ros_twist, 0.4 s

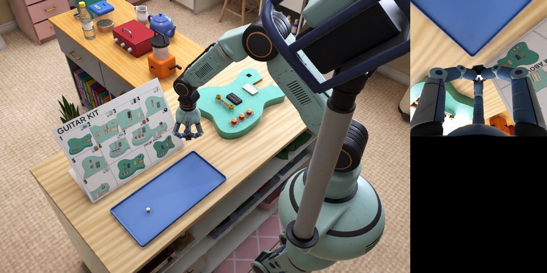R 487 156 107, 1 1 -100, 96 29 1, 10, tips 0 -12 131, 12 6 132, -11 6 131. Base. Camera -225 743 1105, 49 -47 -74, -68 -73 1

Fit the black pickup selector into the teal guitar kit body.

twist: {linear: {x: 0.065, y: -0.234, z: 0.006}, angular: {x: -0.01, y: 0.01, z: 0.25}}
gripper: {position: 0.000}
thumb: {thumb_x: 0.000, thumb_y: 0.000, thumb_z: 0.000}
index: {index_x: 0.000, index_y: 0.000, index_z: 0.000}
middle: {middle_x: 0.000, middle_y: 0.000, middle_z: 0.000}
cmd_vel: {linear: {x: 0.000, y: 0.000}, angular: {z: 0.000}}
